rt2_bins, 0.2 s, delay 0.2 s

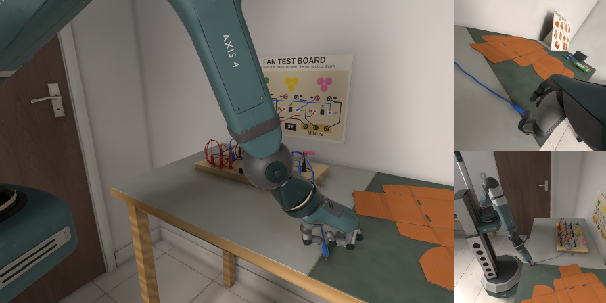R 354 -450 25, 30 4 -95, 15 -99 0, 11, tips 17 29 107, 17 66 108, 6 44 75. Base. Camera -124 -415 364, 90 30 -31, 31 -95 -3

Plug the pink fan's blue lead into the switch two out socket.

0 135 130 124 128 128 131 252 128 131 127 129 124 127 128 128 127 128 128 128
